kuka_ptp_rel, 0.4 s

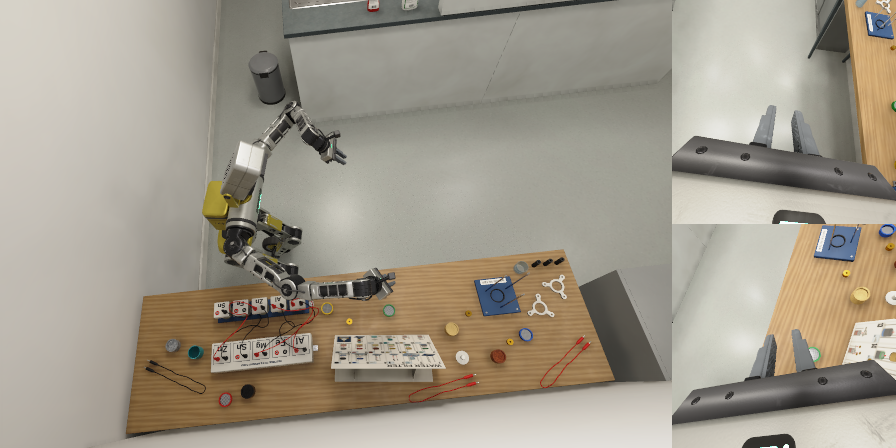R joints 93 35 -54 40 84 -82 -33, 674 -326 1087, 52 37 -77, 58 -82 -1, 23. L joints 102 56 -68 119 76 -95 59, 470 220 1118, 64 -1 -77, -1 -100 0, 23. Torso joints 358. Base. Camera 554 -719 2467, -7 41 -91, 100 5 -5

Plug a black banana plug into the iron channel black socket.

R: PTP_REL {A1 1.02, A2 0.56, A3 -3.37, A4 -0.20, A5 2.78, A6 1.02, A7 -0.11}
L: PTP_REL {A1 -0.08, A2 -0.10, A3 -0.06, A4 0.01, A5 -0.11, A6 0.06, A7 0.12}
SET_base({forward 0.3, left 0.0, turn_left -11.65})
